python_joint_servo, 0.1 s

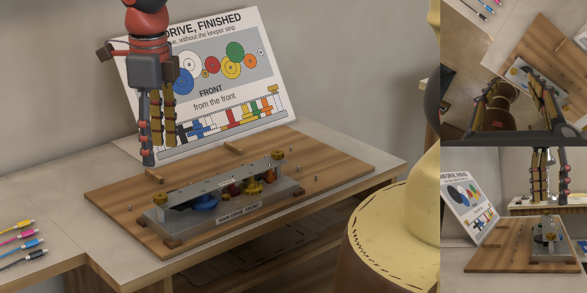R joints -2 9 33 94 0 44 162, 567 23 189, 0 0 -100, 36 -93 0, 70. Torso joints 267. Camera -222 885 732, 54 -72 -43, -81 -59 -3
arm.servo_j([-0.042, 0.150, 0.580, 1.644, -0.003, 0.760, 2.820])
arm.gripper.move(0.070)
torso.move(0.267)

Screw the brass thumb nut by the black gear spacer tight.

finish()
